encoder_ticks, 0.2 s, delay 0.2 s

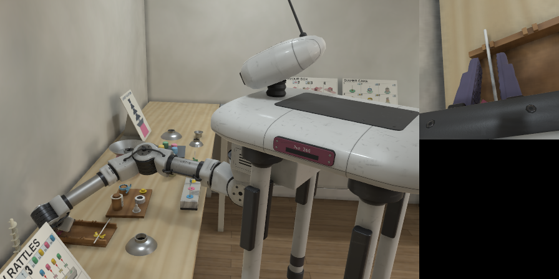R joints -11 96 -115 70 -119 98 148, 825 308 32, 59 -53 -61, -79 -53 -31, 20. Torso joints 646. Base. Camera -300 865 793, 59 -73 -35, -77 -63 2
1920,3142,740,2848,692,3165,3727,20,646,0,0,2048

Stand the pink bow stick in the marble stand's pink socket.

1922,3142,740,2854,691,3166,3730,14,646,0,0,2048
